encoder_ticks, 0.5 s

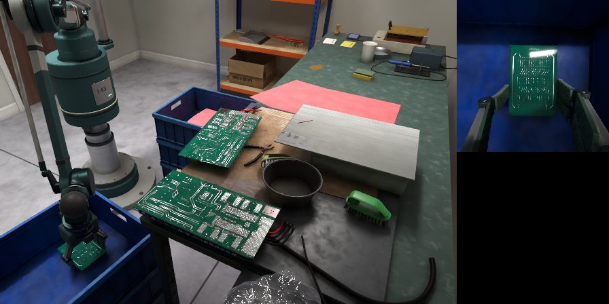R joints 45 76 157 -8 100 -38, 584 -621 394, -22 3 -97, 14 99 0, 109. Torso joints 106. Camera 1424 -1038 1412, -39 71 -58, 88 47 0
2565,2916,3840,1957,3190,1613,109,106

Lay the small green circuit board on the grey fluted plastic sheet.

2565,2878,3828,1957,3190,1613,90,106
